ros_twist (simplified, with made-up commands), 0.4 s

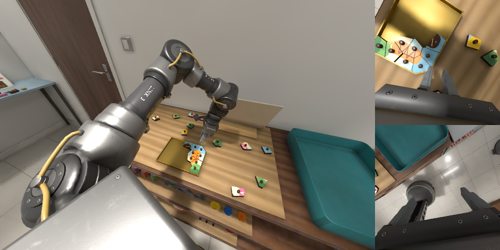R 421 -427 320, 0 0 -100, 0 -100 0, 110. L 537 311 74, -18 24 -95, 81 59 0, 24. Base. Head 41 39. Camera 115 55 567, 59 50 -64, 65 -76 0

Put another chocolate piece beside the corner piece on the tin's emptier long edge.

right_twist: {linear: {x: 0.000, y: 0.000, z: 0.000}, angular: {x: 0.00, y: 0.00, z: 0.00}}
right_gripper: {position: 0.110}
left_twist: {linear: {x: 0.123, y: -0.107, z: -0.011}, angular: {x: -0.53, y: -0.36, z: -0.18}}
left_gripper: {position: 0.024}
cmd_vel: {linear: {x: 0.000, y: 0.000}, angular: {z: 0.000}}
head: {pan: 0.00, tilt: 0.00}
